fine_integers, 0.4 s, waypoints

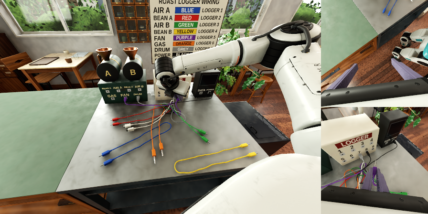R 521 -361 959, 30 -54 -79, -87 -49 0, 14. L 327 392 1021, 16 -20 -97, -77 -64 0, 128. Base. Head -29 40. Camera 144 -41 1302, 67 -37 -64, -49 -87 0
52085,-36076,95874,23244,-13641,7948,1385,32710,39239,102108,27228,-12784,3578,12800,0,0,0,-5065,6998

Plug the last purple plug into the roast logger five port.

55978,-32387,95062,25640,-10349,8767,0,32715,39252,102100,27226,-12779,3580,12800,10,0,1,-5059,6999
